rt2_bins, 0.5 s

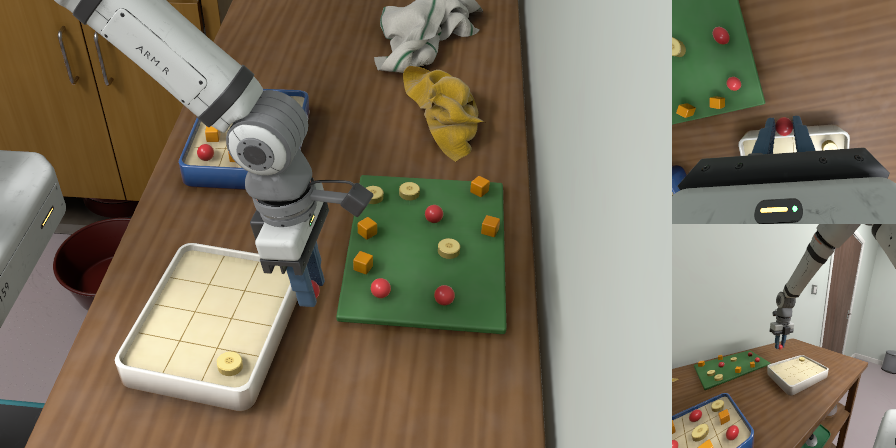R 609 -81 106, 15 -2 -99, -13 -99 0, 25. Base. Camera 756 -776 840, -12 74 -67, 99 13 -3

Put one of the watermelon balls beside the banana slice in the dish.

0 71 109 119 128 128 128 201 128 128 128
